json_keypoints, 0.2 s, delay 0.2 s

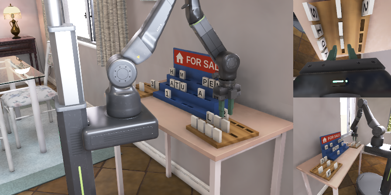R 474 -122 882, 0 0 -100, 99 15 0, 34. Base. Camera -203 -1191 1391, 28 90 -33, 95 -31 -5
{"arm": {"points": [473.8, -121.9, 1001.5, 447.1, -125.6, 881.5, 500.6, -117.5, 881.6]}, "base": [0.0, 0.0, 0.000]}

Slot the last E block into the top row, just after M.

{"arm": {"points": [473.0, -120.0, 1000.8, 446.2, -123.7, 880.8, 499.7, -115.6, 880.8]}, "base": [0.0, -0.2, 0.000]}
